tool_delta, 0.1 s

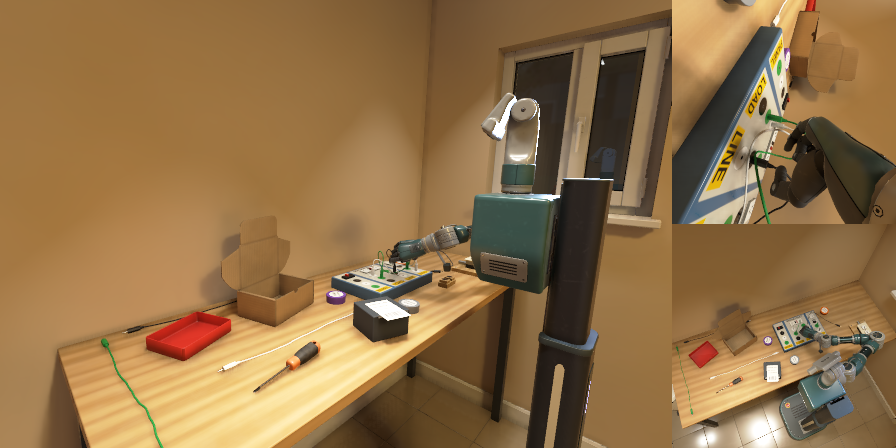R 249 354 1263, -33 55 76, -92 -1 -40, 13, tips 17 27 107, 18 66 108, 6 43 74, -10 40 66, -22 39 59. Base. Camera 453, 0 16 99, 100 -2 0

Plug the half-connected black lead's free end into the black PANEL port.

R491502494487514490499t500500500i500500500m500500500r500501499l500500500 B500500500
